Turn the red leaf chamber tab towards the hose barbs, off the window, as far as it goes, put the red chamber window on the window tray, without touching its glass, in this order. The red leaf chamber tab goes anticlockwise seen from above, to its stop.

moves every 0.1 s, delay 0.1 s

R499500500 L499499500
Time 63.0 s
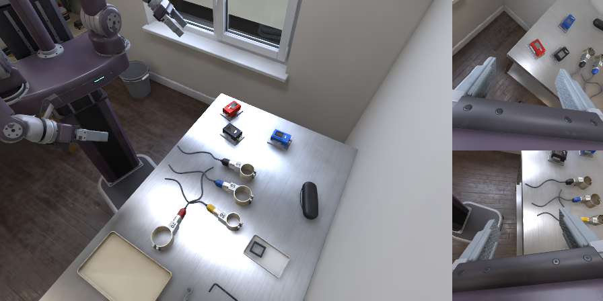C555 R397665384548573549587468463094e352560375 L456655519567573487498484401094e402550499

R499501500 L499501500
R499505500e500505500 L499505500e500505500
R500510500e500511501 L500510500e500511499
R500515500e499516501 L500515500e499516498
R499520499e500520500 L499519500e500520500
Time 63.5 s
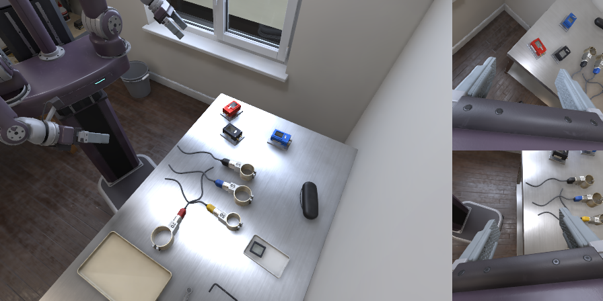C555 R397670384548573549587468463094e352564375 L456659519567573487498484401094e403555500

R499525499e501524497 L499524500e501523503
R499525500e502525497 L499526499e502524504
R500524500e501523498 L500524499e501523503
R499522500e500522500 L499521500e500522500
R499521500e499521501 L499521500e499522499
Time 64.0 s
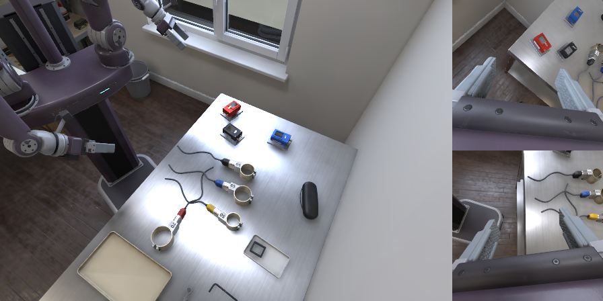C555 R397683384548573549587468463094e353577374 L456672519567573487498484401094e403567501

R499520500e499521501 L499521500e500522499
R499521500e500522500 L499521500e500522500
R499522500e500522500 L499521500e500522500
R500522500e500522500 L499522499e500522500
R500521500e500522500 L499521499e500522500
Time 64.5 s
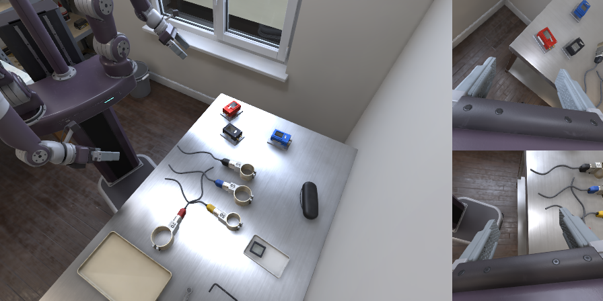C555 R397695384548573549587468463094e353588374 L456684519567573487498484401094e403579501

R499521500e500522500 L500521500e500522500
R499521499e499522500 L500520500e500522499
R499522499e500522500 L499521500e500522499
R499521500e500522500 L499522500e500522500
R499521500e500521501 L499521500e500522500
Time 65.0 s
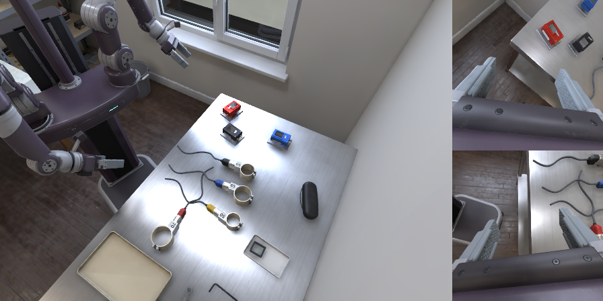C555 R397706384548573549587468463094e353600374 L456696519567573487498484401094e403591501

R500521500e500522500 L499521500e500522500
R500521500e500522500 L499521500e500522500
R499519500e499520501 L500519500e499520498
R499515500e497517504 L500514500e497518494
R499509500e497511503 L499508500e498512495
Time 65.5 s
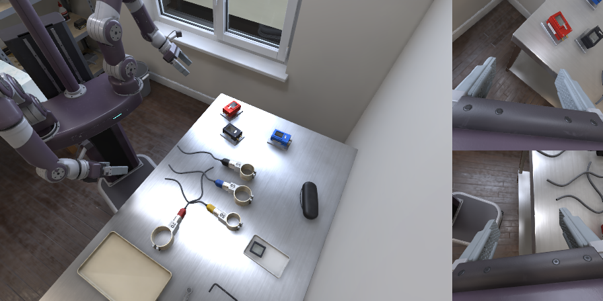C555 R397717384548573549587468463094e352611375 L456706519567573487498484401094e403602500

hold
L499500500
hold
hold
hold
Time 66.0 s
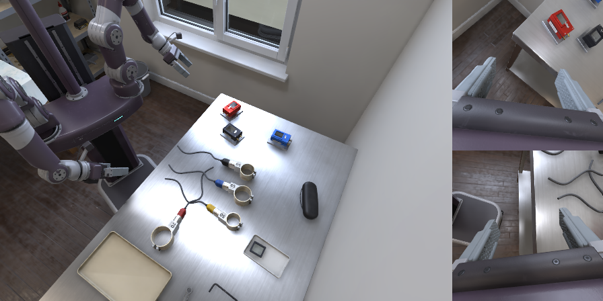C555 R397718384548573549587468463094e352612375 L456707519567573487498484401094e402603499

L519502488501508498500
L539503477502515496500
L548504472502518496500
L548503471502519495500
L547502471502519495500
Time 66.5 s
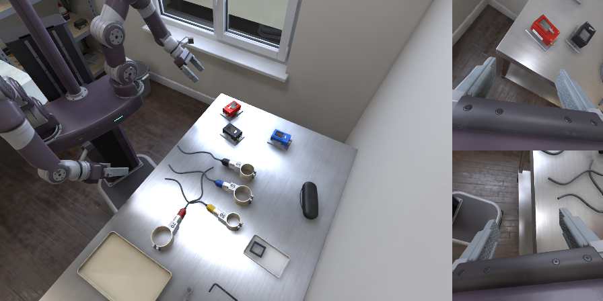C555 R397718384548573549587468463094e352612375 L474709508565571473474488404094e414607501

L546502472502518495500
L545502472502518495500
L544504473502518494500
L540509476502517495500
L533515479502516495500
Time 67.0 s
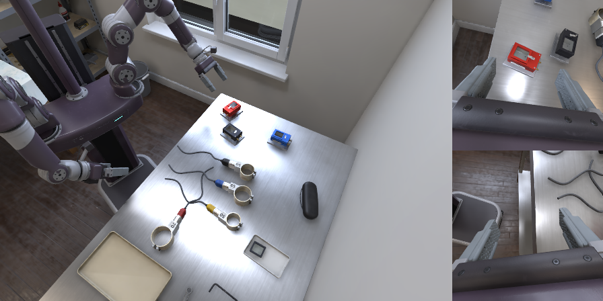C555 R397718384548573549587468463094e352612375 L498712494558567455443494418094e432615501

L525521484502513495500
R499500500 L518524489501511496500
L511520492501508497500
L506513495501505498500
L502506498
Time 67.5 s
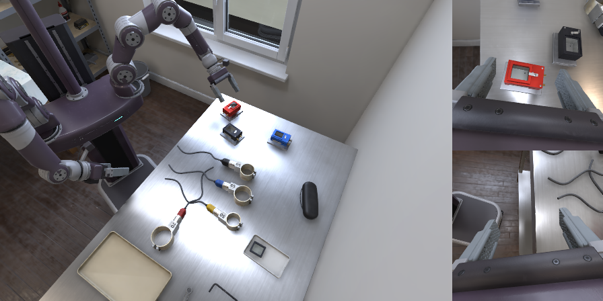C555 R397718384548573549587468463094e352612375 L508723488552566446429500430094e443626503

hold
hold
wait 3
L498498500
hold
L498498500
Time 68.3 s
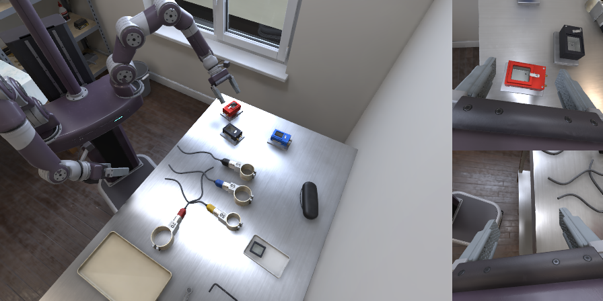C555 R397718384548573549587468463094e352612375 L508723488553566446429500430094e444626503

hold
hold
L497503490500500500461
L496508479
L496510475
L496510476
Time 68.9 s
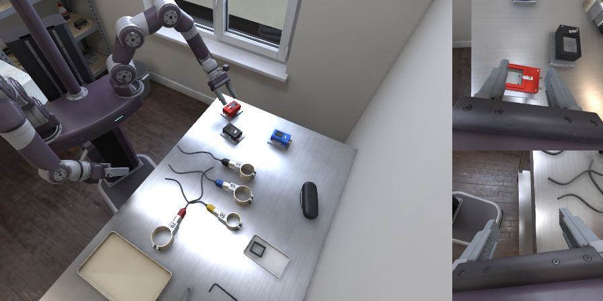C555 R397718384548573549587468463094e352612375 L507726481553566446429500430055e445627500

L496510482
L496509488
L498507495
L498505499
L496502503
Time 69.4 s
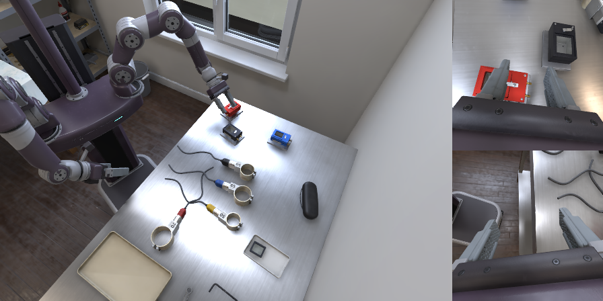C555 R397718384548573549587468463094e352612375 L506731475553566446429500430055e447630497

L493500505
L493499506
L493499505
L494499504
L495500503
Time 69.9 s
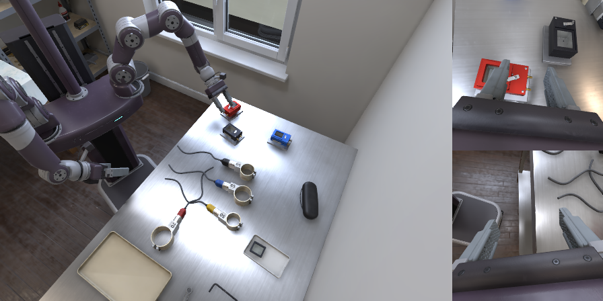C555 R397718384548573549587468463094e352612375 L503731477553566446428500430055e446630499

L495500502
L496500502500500500500
L500499503
L503498504
L503498504
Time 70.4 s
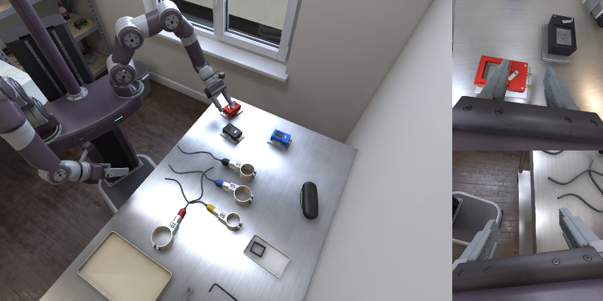C555 R397718384548573549587468463094e352612375 L504731479553566446428500430055e446630500

L499499502
L496499501
L495499500
L494500499
L494500498
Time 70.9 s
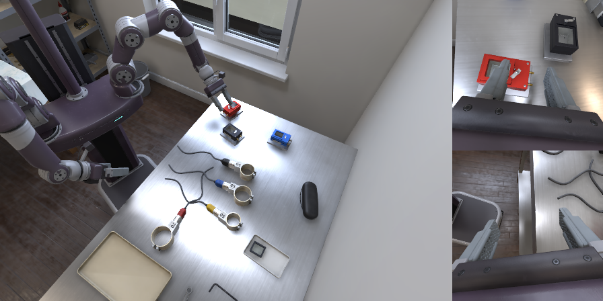C555 R397718384548573549587468463094e352612375 L502731479553566446428500430055e445630500

L494499498
L493499497
L494499496
L494499495
hold
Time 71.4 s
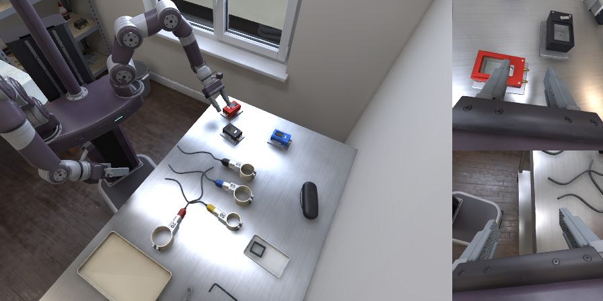C555 R397718384548573549587468463094e352612375 L500731478553566446429500430056e445629500

hold
hold
L500496501
L502492502
L507491504
L511493506
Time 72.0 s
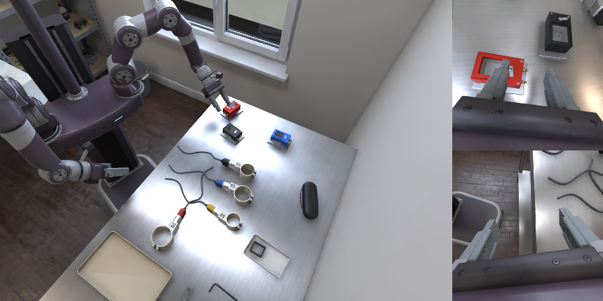C555 R397718384548573549587468463094e352612375 L501730478553566446428500430055e444628500

L516496506
L518498506
L520498506
L519498506
L515499504
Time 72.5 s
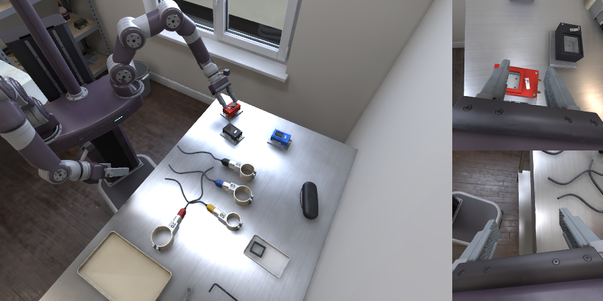C555 R397718384548573549587468463094e352612375 L511729481552566446428500430055e448631501

L509499503
L504498502
hold
hold
L498499500
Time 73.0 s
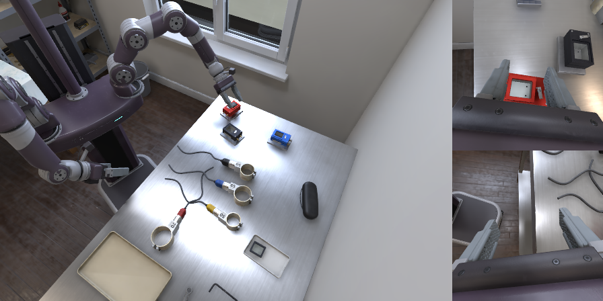C555 R397718384548573549587468463094e352612375 L514728482553566446428500430055e449632501

hold
L500501501
L501503501
L500505501500499500500
L499505501
L499504501
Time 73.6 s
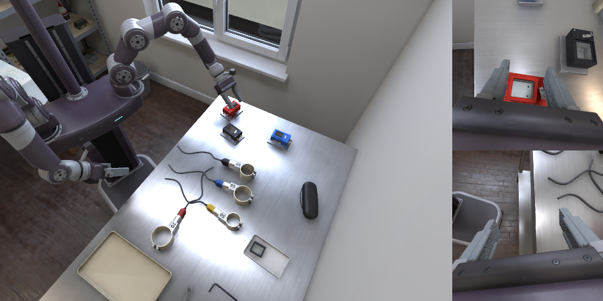C555 R397718384548573549587468463094e352612375 L515731483553566446429500430055e450634501

L499503501
L499502500
L499502500
hold
hold
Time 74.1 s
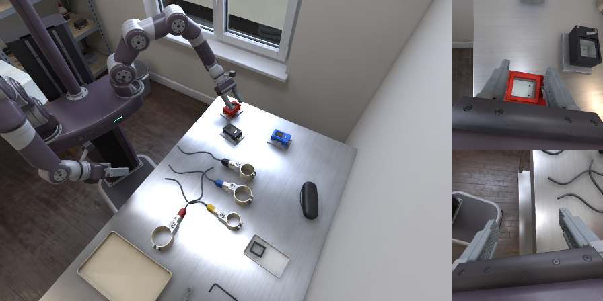C555 R397718384548573549587468463094e352612375 L515733483553566446429500430055e451635502

hold
hold
L499499500500500500486
hold
hold
hold
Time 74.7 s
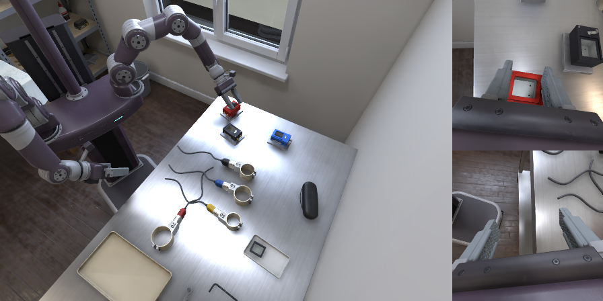C555 R397718384548573549587468463094e352612375 L515733483553566446429500430047e451635502

hold
L498496499
L498491499500500500490
L499484500
L499478500
L498474500
L499471500
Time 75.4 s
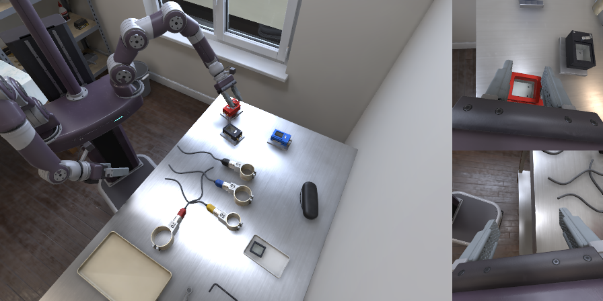C555 R397718384548573549587468463094e352612375 L515726483553566447429500429047e447629500

L499475500
L499482500
L499490500
hold
hold
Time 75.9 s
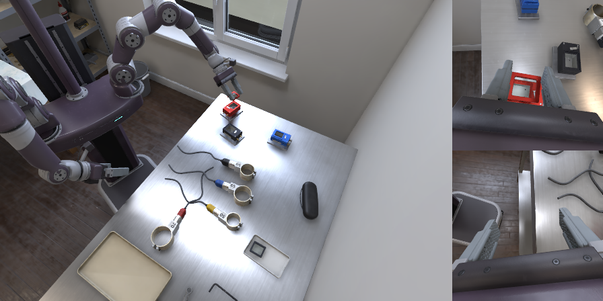C555 R397718384548573549587468463094e352612375 L515717483553566447429500430047e444624499

hold
B500500497
B502500487
B503499473
B505498459
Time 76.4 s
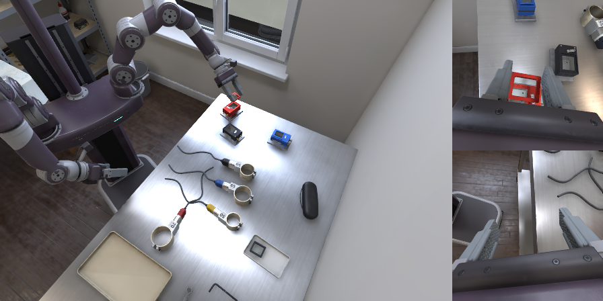C555 R394718382550573547586468459094e349612374 L516717476551566444426500432047e446624495

B506498448
B508498438
B508497430
B509497426
B509497425
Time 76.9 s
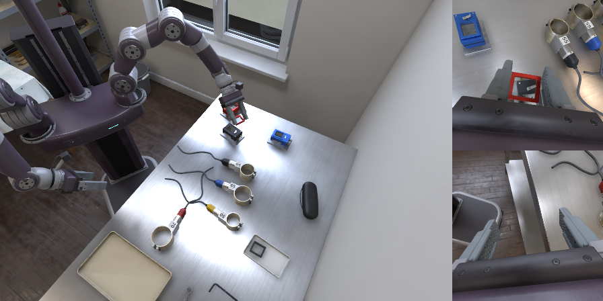C555 R375718367560573532572468439094e332612372 L517716427535566433411500454047e454624467

B509497426
B508497431
B507498439
B506498448
B505499460
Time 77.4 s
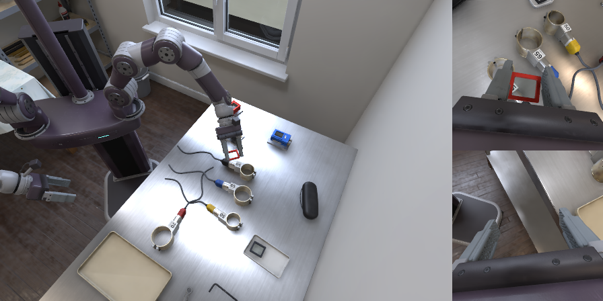C555 R357718360565573519558468425094e314612374 L508717388520566427404500473047e455624437

B503499474
B502500487
B502501491
B503502483
B506504468
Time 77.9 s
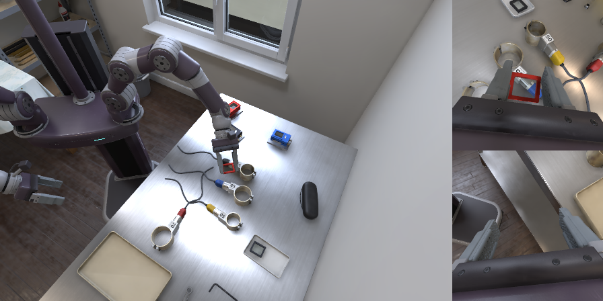C555 R350718358567573513551468420094e309612375 L504716374514566426402500482047e454624428

B510506455
B512507444
B514507434
B515508428
B516509425
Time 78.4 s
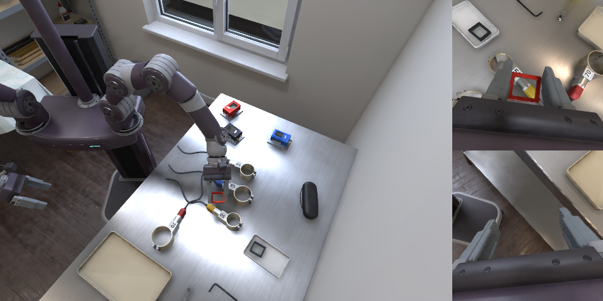C555 R336718354568573500534468412094e299612379 L490717338499566425400500502047e452624400

B516509425
B515508427
B514507432
B512507441
B510506452
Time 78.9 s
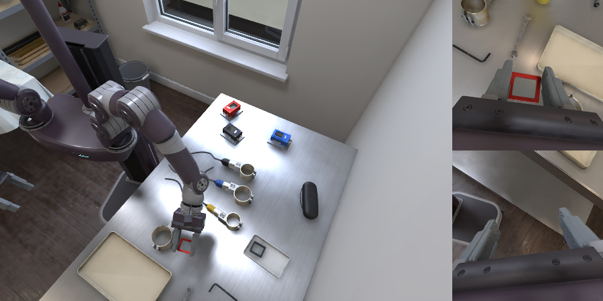C555 R318718353566573482510468406094e288612387 L463717299480566427404500527047e442624368

B507504464
B505503478
hold
hold
hold
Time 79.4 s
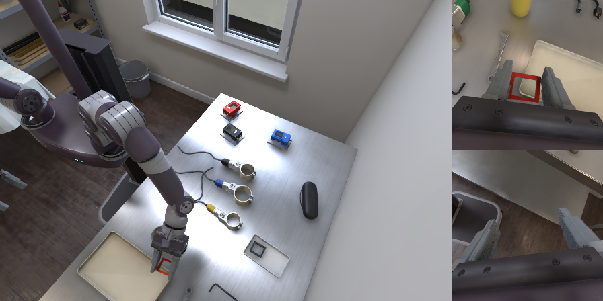C555 R313718353564573478504468405094e286612390 L453717289474566429406500534047e438624360

hold
hold
L517499503500493500500
L536499506500485500500
L544499509500482500500
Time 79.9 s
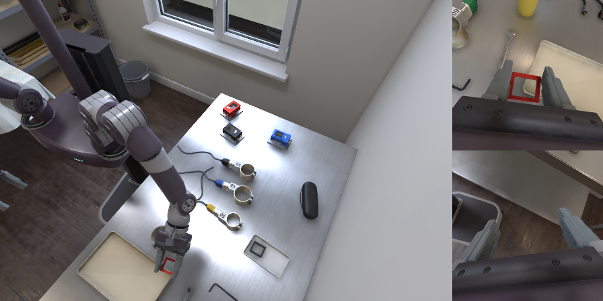C555 R313718353564573478504468405094e286612390 L461717290481566427403500524047e439624361

L544498509500482499500
L544499508500482499500
L544499507500481500500
L545499507500481500500
L544499508500481499500
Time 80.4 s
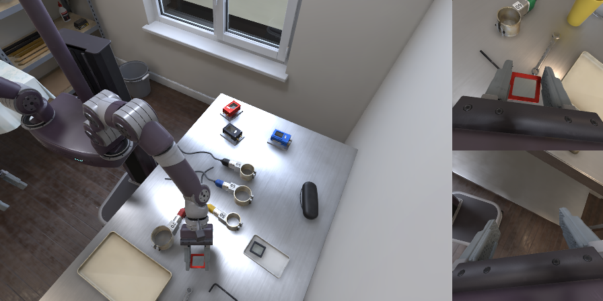C555 R313718353564573478504468405094e286612390 L484717294506566425400499492047e444626364

L544499509500481499500
L544498509500481499500
L544498509500482499500
L544498508500482499500
L544499508500481500500
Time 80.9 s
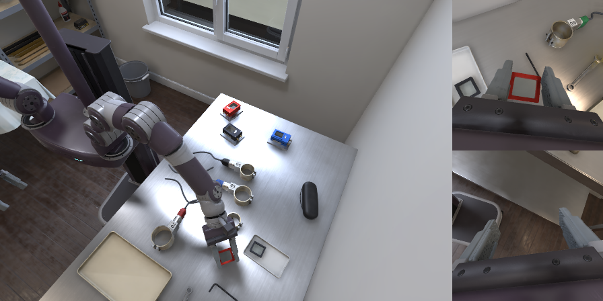C555 R313718353564573478504468405094e286612390 L508717298530566431408500460047e449630365

L544498508500481500500
L545498509501481499500
L545498509500481499500
L544501509500482499500
L542506508500482499500
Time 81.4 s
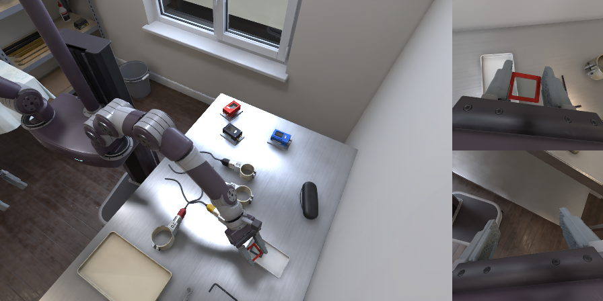C555 R313718353564573478504468405094e286612390 L533718302552566446428499430047e455637363

L537515507500484499500
L531523506500487499500
L524527505500490499500
L516527503500493499500
L509521502500496499500
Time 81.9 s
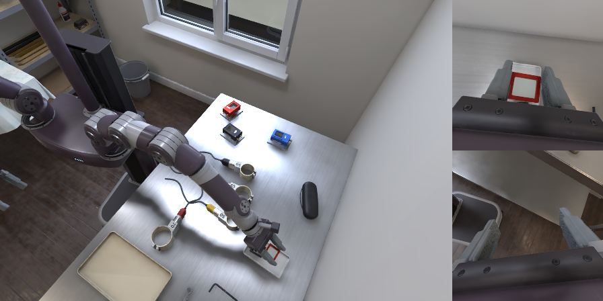C555 R313718353564573478504468405094e286612390 L546730304561566456442500419047e461652359

L504513501
L501505501500499500500
hold
hold
hold
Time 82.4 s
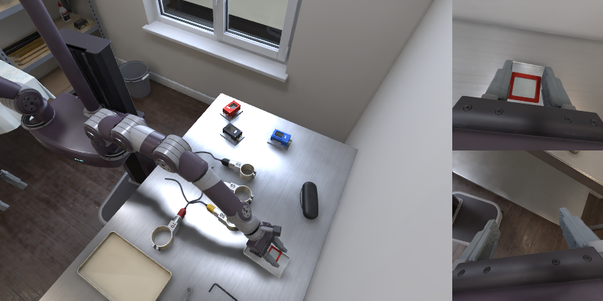C555 R313718353564573478504468405094e286612390 L547733304562566458444500417047e462656359

L499499501
L500500500
L502506497
L505511494500501499500
L505514494
L504513495
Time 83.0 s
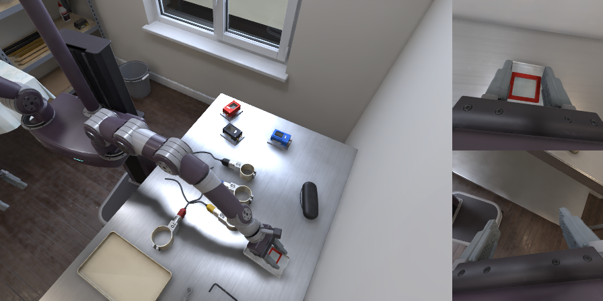C555 R313718353564573478504468405094e286612390 L548737303562566457443500418047e464661357

L503510498
L501507500
L500505501
L499504501
L499502501
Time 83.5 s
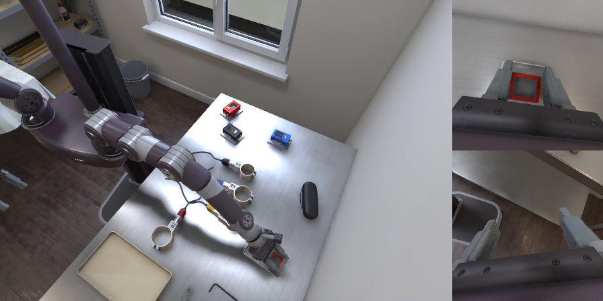C555 R313718353564573478504468405094e286612390 L550743301562565457443500418047e464666357

L499502501
hold
hold
hold
L499502502500501500510
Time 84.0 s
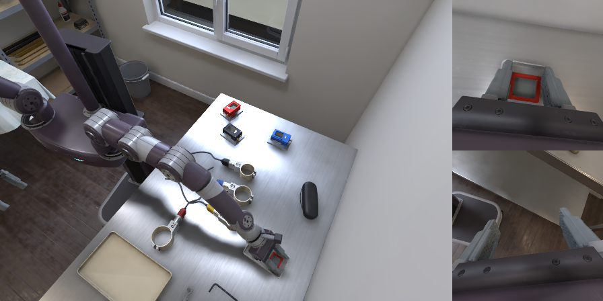C555 R313718353564573478504468405094e286612390 L550743301562565457443500418047e464667357

L499502502500501500508
hold
hold
L498494501
L497486501
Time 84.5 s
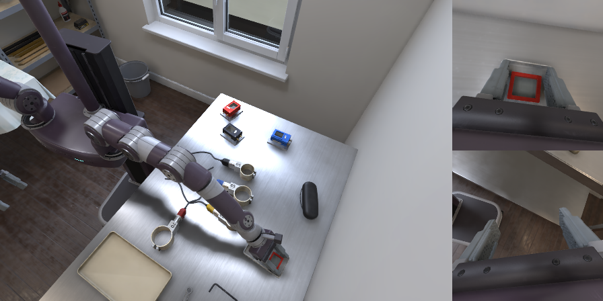C555 R313718353564573478504468405094e286612390 L550743301562565456442500418055e464667357

L495477503500500500500
L491470507
L485466511
Re501499499 L480463515
L475463518
